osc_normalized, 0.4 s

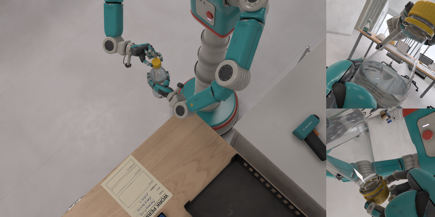R 341 23 228, 24 96 14, -97 24 0, 11, tips 11 22 80, 10 56 80, 4 29 42, -7 28 37, -14 27 33. L 325 23 137, -65 -76 -9, -76 65 -2, 52, tips 8 -7 83, 14 -70 78, 2 -66 84, -9 -70 80, -19 -73 64. Camera 651 484 1155, -22 -32 -92, -73 68 -7

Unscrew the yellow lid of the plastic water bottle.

[0.000, -0.005, 0.000, -0.004, -0.004, 0.189, 0.60, -0.033, -0.207, 0.127, -0.055, 0.309, 0.180, 0.000, 0.000, 0.000, 0.000, 0.000, 0.000, 0.000, 0.000, 0.000, 0.000, 0.005, -0.001, 0.003, 0.000, -0.170, -0.16, 0.006, 0.000, 0.001, 0.000, 0.000, 0.000, 0.000, 0.000, 0.000, 0.000, 0.012, -0.004, -0.002, 0.010, 0.007]
